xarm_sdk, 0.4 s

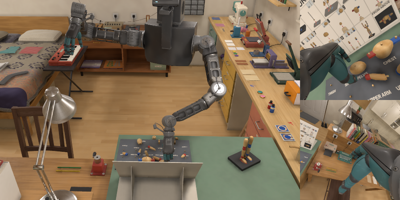R 478 -434 610, 0 0 -100, 100 0 0, 96, tips 15 -12 123, 21 106 124, 4 106 125, -13 107 122. L 622 134 53, 0 0 -100, -97 -26 0, 32, tips 15 -14 125, 15 -79 125, 7 -44 74, -10 -40 66. Base. Camera 1794 386 1186, -82 -24 -52, -28 96 0
right.set_servo_cartesian([478.5, -434.4, 609.8, -180.0, 0.0, 90.0])
right.set_gripper_position(850)
right.move_thumb(15.0, -12.1, 123.1)
right.move_index(21.1, 105.7, 124.2)
right.move_middle(4.0, 106.3, 125.3)
right.move_ring(-12.5, 106.7, 121.6)
left.set_servo_cartesian([621.6, 133.9, 53.5, 179.8, 0.0, -75.2])
left.set_gripper_position(287)
left.move_thumb(14.8, -14.2, 124.7)
left.move_index(15.4, -79.4, 124.9)
left.move_middle(6.6, -43.8, 74.2)
left.move_ring(-9.7, -40.3, 65.6)
base.move(0.0, 0.0, 0.0)

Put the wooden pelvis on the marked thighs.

right.set_servo_cartesian([478.4, -434.2, 609.6, -180.0, -0.1, 90.0])
right.move_thumb(14.9, -12.0, 123.1)
left.set_servo_cartesian([622.5, 131.5, 48.5, 180.1, -0.4, -75.8])
left.set_gripper_position(285)
left.move_thumb(14.9, -14.3, 124.2)
left.move_index(15.4, -79.5, 124.9)
left.move_middle(6.5, -43.0, 73.8)
left.move_ring(-9.7, -40.3, 65.7)
base.move(0.2, 0.0, 0.0)
